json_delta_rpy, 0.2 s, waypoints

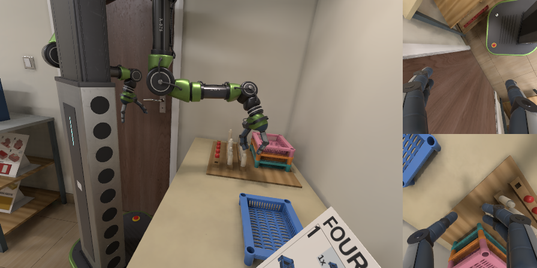R 322 -508 152, 0 1 -100, 11 99 1, 44, tips 0 -31 145, 12 30 147, -12 30 147. L 207 207 164, 29 -3 -96, -95 9 -29, 126, tips 0 75 145, 12 -74 147, -12 -74 147. Base. Camera -393 -796 437, 75 59 -31, 64 -76 8

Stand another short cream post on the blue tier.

{"right": {"position": {"x": 44.4, "y": 50.3, "z": -0.4}, "rotation": {"roll": 0.4, "pitch": -0.3, "yaw": 2.5}, "thumb": {"thumb_x": 0.0, "thumb_y": -0.8, "thumb_z": -0.1}, "index": {"index_x": 0.0, "index_y": 0.6, "index_z": -0.1}, "middle": {"middle_x": 0.0, "middle_y": 0.7, "middle_z": -0.1}}, "left": {"position": {"x": 0.0, "y": -0.3, "z": 0.1}}}
